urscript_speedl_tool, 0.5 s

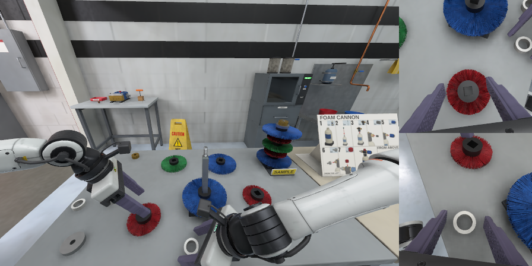R -23 449 203, -50 82 28, 48 -1 88, 70. L -186 382 291, 35 91 21, 52 0 -86, 78. Base. Camera 468, 0 43 90, 100 0 0

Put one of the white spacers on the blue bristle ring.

speedl(in_tool([0.000, 0.000, 0.000, 0.00, 0.00, 0.00]), a=5) # right
rq_move(194) # right
speedl(in_tool([0.000, 0.000, 0.000, 0.00, 0.00, 0.00]), a=5) # left
rq_move(99) # left
set_base([0.000, 0.000, 0.000])
